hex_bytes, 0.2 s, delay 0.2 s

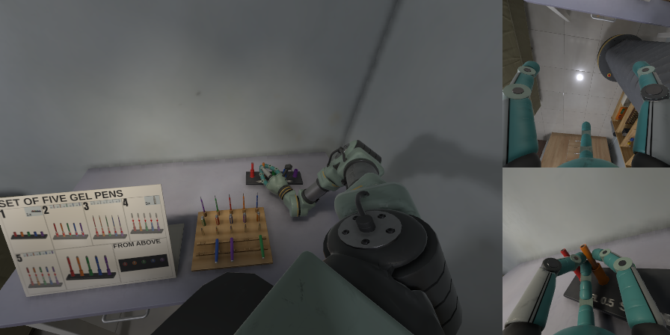R 53 599 652, -51 1 86, 47 84 26, 7, tips 0 -8 147, 16 10 150, -7 4 147. L -427 297 -36, -1 100 0, 71 1 70, 142, tips 0 82 147, 71 -41 147, -71 -41 147. Base. Head -45 42. Camera 667, 0 67 74, 100 0 0

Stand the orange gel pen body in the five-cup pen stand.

800800800800800800E7B8008008007E97E77E67F6801811800800800800800800000800800800800800800800800800800800800800800
